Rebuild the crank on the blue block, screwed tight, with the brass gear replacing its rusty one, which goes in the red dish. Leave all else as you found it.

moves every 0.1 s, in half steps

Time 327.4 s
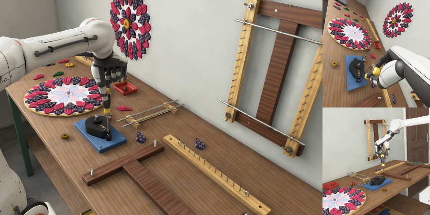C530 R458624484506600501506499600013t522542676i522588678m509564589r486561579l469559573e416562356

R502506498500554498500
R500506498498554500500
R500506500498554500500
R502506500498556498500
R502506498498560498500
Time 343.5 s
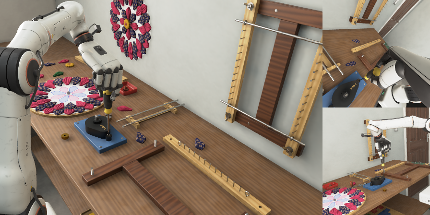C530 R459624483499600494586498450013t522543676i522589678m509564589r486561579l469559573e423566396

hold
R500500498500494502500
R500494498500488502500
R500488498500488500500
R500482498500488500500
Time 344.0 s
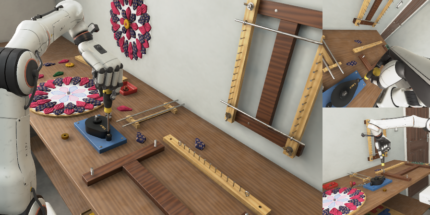C530 R459622483499600493590498456013t522542676i522589678m509564589r486561579l469559573e423565395

R500484498500482500500
R500488498502470500500
R498490498502446500500
R498490498502422498500
R498492498504410499500
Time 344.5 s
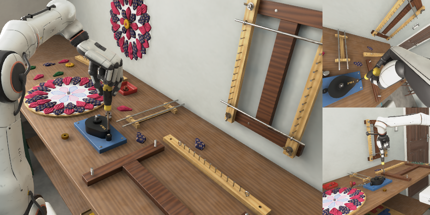C530 R459620484502600492600498504013t522542676i522589678m509564589r486561579l469559573e422562381

R496494497504408501500
R496496497504410501500
R496496497506410501500
R498496498506414501500
R498494498506426501500
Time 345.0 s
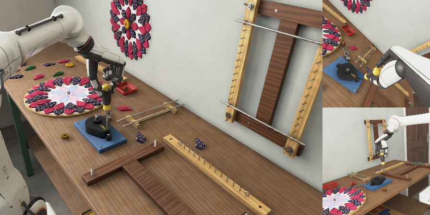C530 R458620484506600495564499577013t522542676i522589678m509564589r486561579l469559573e420561357

R498496498506438501500
R501496496506442501500
R501496496504444501500
R501496496504444501500
R500498498502444502500
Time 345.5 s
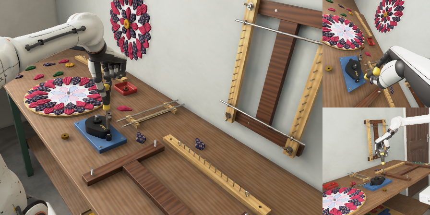C530 R457620484507600500520499598013t522542676i522589678m509564589r486561579l469559573e416562353

R500498498502446502500
R500498498502444502500
R501498496502442502500
R503500496502442502500
R501500496502440502500
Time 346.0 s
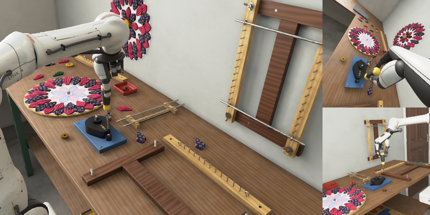C530 R457620483506600505462498592013t522542676i522589678m509564589r486561579l469559573e418561361

R500502498500434502500
R500504498500428502500
R503504496498424502500
R503504494498418502500
R501504496498426502500
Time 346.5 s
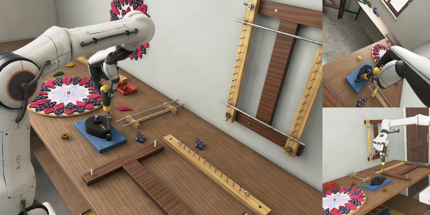C530 R457621483502600508411498545013t522542676i522589678m509564589r486561579l469559573e429562379

R500504498497454504500
R500500498497478504500
hold
hold
R498502498496500499500
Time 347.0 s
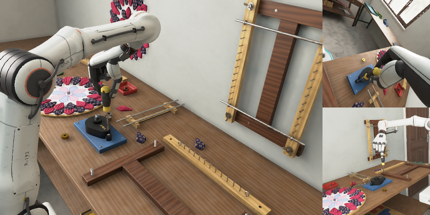C530 R457622483500600507405498531013t522542676i522589678m509564589r486561579l469559573e434564386

R498504500
R500504500
R501506496
R501508496
R500508498500506500500
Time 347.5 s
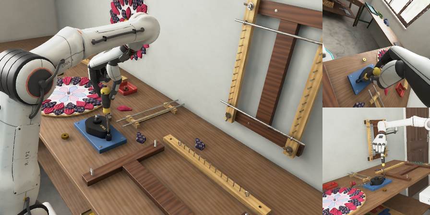C530 R457624483500600506405498532013t522543676i522589678m509564589r486561579l469559573e434564387

R500508498500536500500
R500508498500568500500
R500508498500582500500
R502508500502578500500
R502508500502576498500
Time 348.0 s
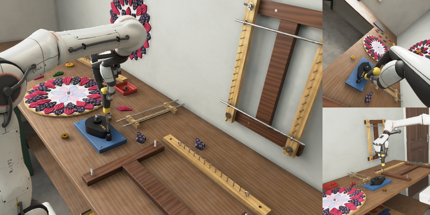C530 R457624484503600504441499581012t522543676i522589678m509564589r486561579l469559573e425561372

R502508498502572498500
R500508498502564498500
R500510498500558498500
R500510498500556498500
R502510498500556498500
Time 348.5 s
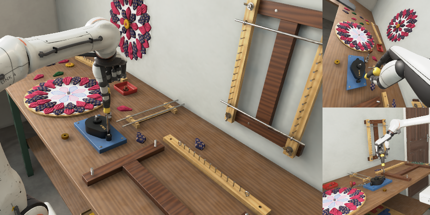C530 R458623484505600502490499600012t522543676i522589678m509564589r486561579l469559573e417561357

R502510498500554500500
R500510498498554500500
R500510498498552498500
R500512500498552498500
R500512498498556500500
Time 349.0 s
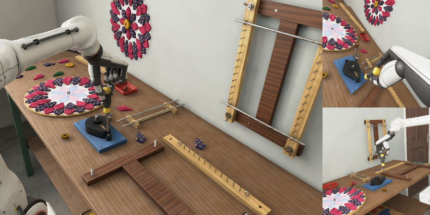C530 R458623484506600500540498592012t522543676i522589678m509564589r486561579l469559573e417562352

R502512498498560500500
R502512498496560499500
R502512500496570499500
R502512498496584499500
R502512498496594499500
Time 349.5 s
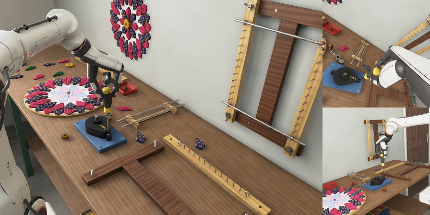C530 R459623484504600497587498549012t522543676i522589678m509564589r486561579l469559573e421561361

R502512498494596499500
R502512498494596501500
R500512498494592501500
R500512498494588501500
R500512498496570501500
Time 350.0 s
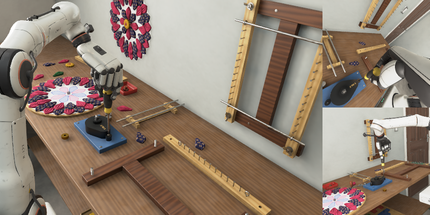C530 R459623483500600496591498459012t522543676i522589678m509564589r486561579l469559573e422564389

R500512500496540501500
Rt503536487i506464485
hold
hold
hold
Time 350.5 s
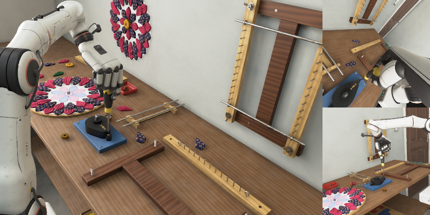C530 R459623483499600494587498450012t519543676i527588678m509564589r486561579l469559573e423566396

Rt507536487
R498510498
R498506498500498502500
R498498498500492502500t509536487
R498490498500488502500
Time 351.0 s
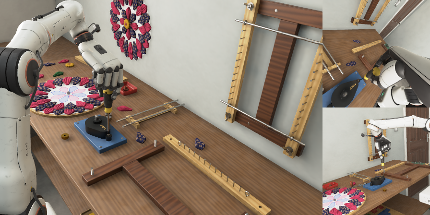C530 R459623483499600493588498453012t520543676i527588678m509564589r486561579l469559573e423566395

R498484498500488502500
R501482496502484500500
R500488498502476500500
R500490498502456500500
R500490498502430500500t508536487
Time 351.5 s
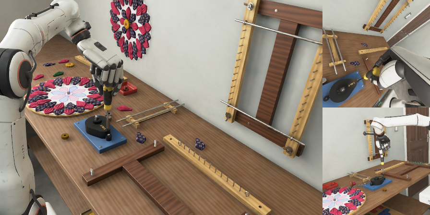C530 R459620483500600493598499481012t521543676i527588678m509564589r486561579l469559573e422563388

R498490498502416500500
R498494498504410499500
R498498500506408499500
R496498497506408501500
R496496497506410501500
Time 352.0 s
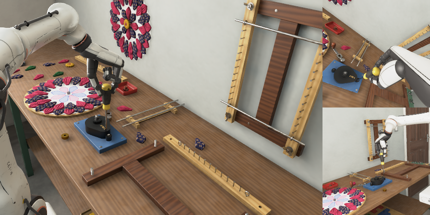C530 R458620484505600494579500561013t524542676i527588678m509564589r486561579l469559573e421561362

R498496498506422501500
R499496496506434501500
R501496496504440501500t507537486
R501496496504444501500
R500498498504444501500
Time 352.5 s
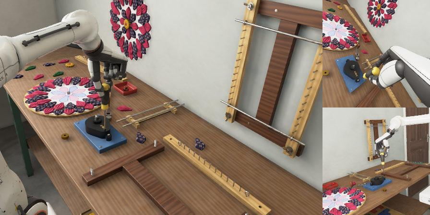C530 R458620484507600498530499596013t526542676i527588678m509564589r486561579l469559573e417562353

R500498498504444501500
R500498498502446502500
R500498498502444502500
R500498498502442502500
R501498496502440502500
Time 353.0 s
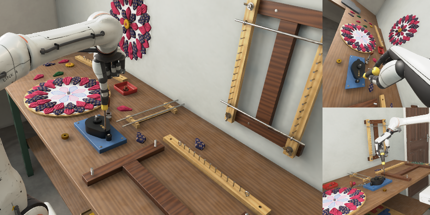C530 R457620484506600503477499597013t527542676i527588678m509564589r486561579l469559573e417561359

R501502496502438502500
R500502498500432502500
R500504498500428502500
R501504496500426502500
R501504496498422502500
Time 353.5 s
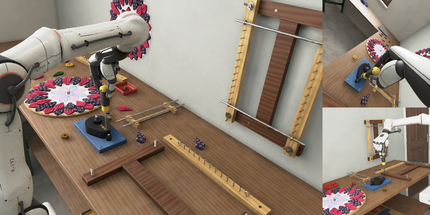C530 R457621483504600507422499562013t527542676i527588678m509564589r486561579l469559573e426561374

R501504496498420502500
R500504498497444504500
R500502498495472503500
Rt503537486
hold
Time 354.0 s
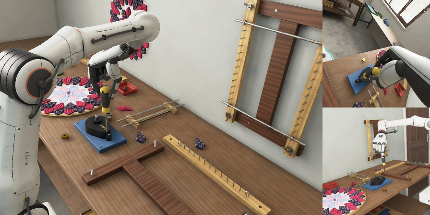C530 R457622483500600506405498531013t527542676i527588678m509564589r486561579l469559573e434564387

hold
R502494500504500499500
R504490503509500497500
hold
R500496498504500501500
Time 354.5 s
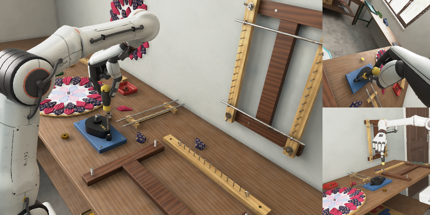C530 R457621484501600510405498531013t526542676i527588678m509564589r486561579l469559573e434564386

R500498498502500500500
hold
hold
hold
R501504496
R501508496
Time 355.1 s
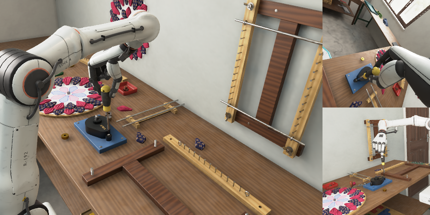C530 R458622484501599510405498531013t526542676i527588678m509564589r486561579l469559573e433564385

R500508498
R500506498
R500508498
R500508498500506500500
R500506498500536500500
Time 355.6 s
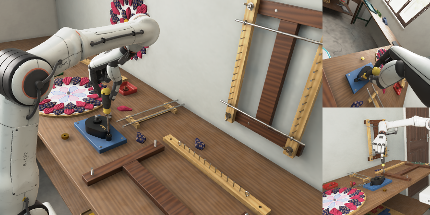C530 R458624484502599510407498536013t526542676i526588678m509564589r486561579l469559573e433564385

R501502496500566500500
R501502496500580500500
R503502496502578500500
R502502498502574498500
R500502498502570498500
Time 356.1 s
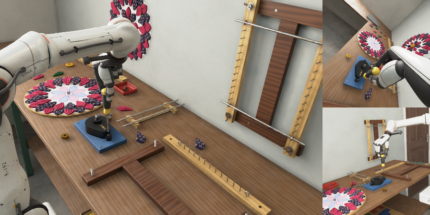C530 R458624484507600506453498588013t526542676i526588678m509564589r486561579l469559573e422561367

R501502496500562498500
R501502496500556498500
R501502496500556498500
R501504496500556498500
R500504498500554498500
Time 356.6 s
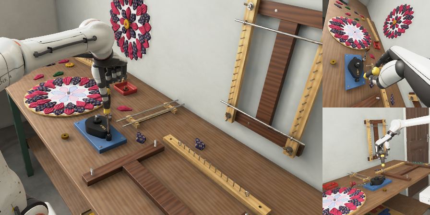C530 R459624484509600501504498600013t526542676i526588678m509564589r486561579l469559573e416562355

R500504498498552498500
R500504498498552498500
R501504496498554498500
R501504496498556498500
R502504498498560498500
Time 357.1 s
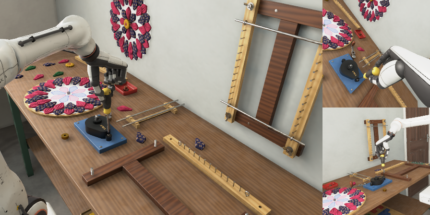C530 R459624483509600497553497585013t526542676i526588678m509564589r486561579l469559573e418562352

R502504498496562499500
R500504498496568499500
R500502498496582499500
R500502498496592499500
R500502498496594499500
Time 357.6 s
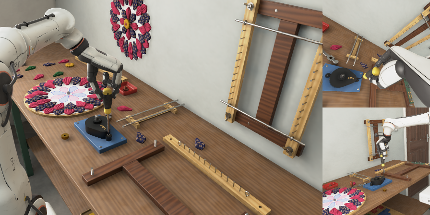C530 R459624483505600493596498527013t526542676i526588678m509564589r486561579l469559573e421561367

R500502498496594499500
R500500498494588501500
R498500498494584501500
R500500498496576501500
R500500500498548502500
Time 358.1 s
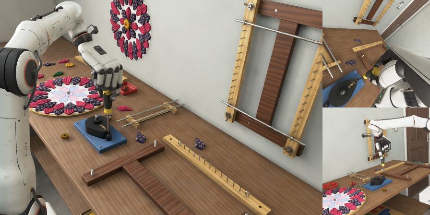C530 R458624482498600491590498457013t526542676i526588678m509564589r486561579l469559573e422565394

R500500500498518502500
hold
hold
R500496498500494502500
R500492498500488502500
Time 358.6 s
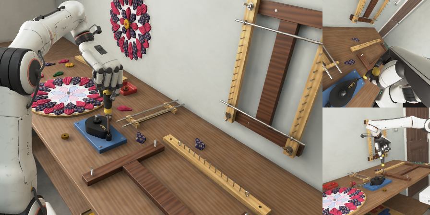C530 R458623482497599490588498452013t526542676i526588678m509564589r486561579l469559573e423566397

R501486496500488500500
R499484496500488500500
R500484498500482500500
R500486498502470500500
R502490498502446500500
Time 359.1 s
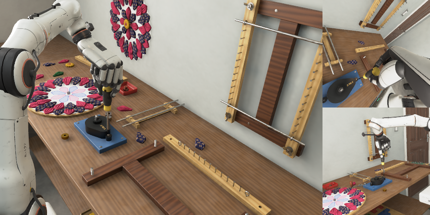C530 R458620482499599489596498472013t526542676i526588678m509564589r486561579l469559573e422565392

R502490498502426498500
R500492498504414499500
R498494498504410501500
R498496498504406501500
R500496498506404501500
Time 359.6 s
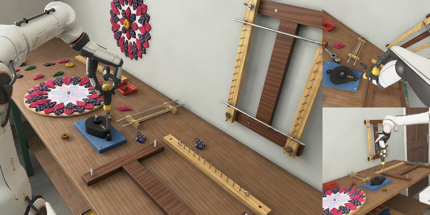C530 R459620483507599490585499553013t526542676i526588678m509564589r486561579l469559573e421561367

R500496498506408501500
R500496498506424501500
R500496498506436501500
R500496498506440501500
R500496498506442501500
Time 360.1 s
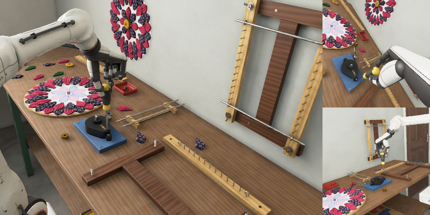C530 R458620483511599497533499594013t526542676i526588678m509564589r486561579l469559573e418562353

R502498498504444503500
R502496498502446502500
R502496500504446501500
R500498500504444503500
R500500498502444502500
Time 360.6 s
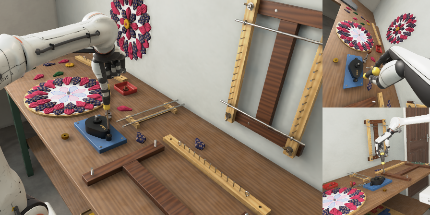C530 R458620484511599503487498599013t526542676i526588678m509564589r486561579l469559573e416562356

R500500498502444502500
R500502498500440502500
R500504498500434502500
R500504500500428502500
R500504498500422502500
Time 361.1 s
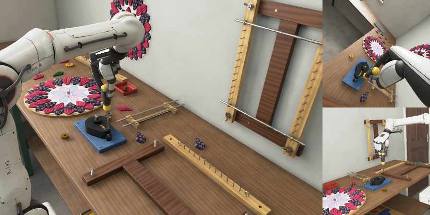C530 R458620484507599510428498569013t526542676i526588678m509564589r486561579l469559573e423561370

R500506498498418502500
R500504498498430502500
R500504500497456504500
R498502498495480503500
hold
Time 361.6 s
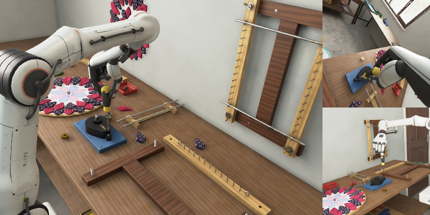C530 R458622484501599511405498531013t526542676i526588678m509564589r486561579l469559573e433564385

hold
hold
hold
R500500498
R500502498
R500504498
